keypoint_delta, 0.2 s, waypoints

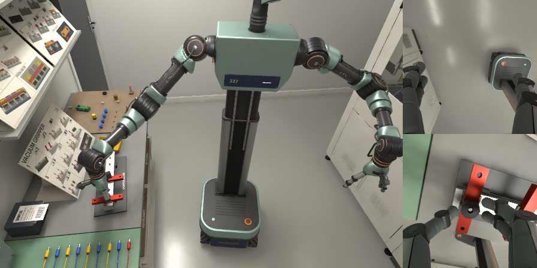R -395 947 669, -2 100 6, -52 -6 85, 35, tips 0 -27 145, 12 26 146, -12 26 147. L 699 908 696, 0 100 0, -100 0 7, 126, tips 0 75 145, 12 -74 147, -12 -74 147. Base. Camera 1046, 1 66 75, 100 -1 0

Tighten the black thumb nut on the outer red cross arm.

R503500501510501520479501475t500500500i500500500m500500500 L500499501499501499499501499 B500500500
